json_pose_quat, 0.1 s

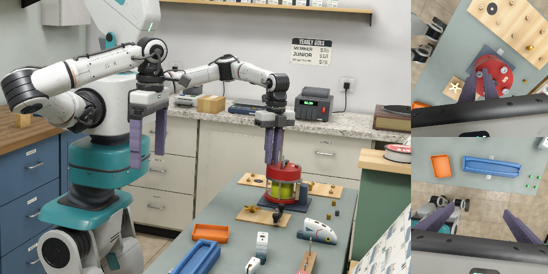R 320 -340 271, 0 0 -100, 0 -100 0, 128. L 506 246 143, 0 0 -100, 70 71 0, 17. Base. Camera 877 -1585 654, -31 92 -23, 94 33 5
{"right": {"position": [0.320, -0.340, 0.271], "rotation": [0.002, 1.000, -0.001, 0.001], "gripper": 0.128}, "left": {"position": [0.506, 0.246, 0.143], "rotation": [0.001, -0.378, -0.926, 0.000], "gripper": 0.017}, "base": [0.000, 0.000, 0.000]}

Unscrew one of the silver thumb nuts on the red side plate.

{"left": {"rotation": [0.001, -0.143, -0.990, 0.000], "gripper": 0.008}}
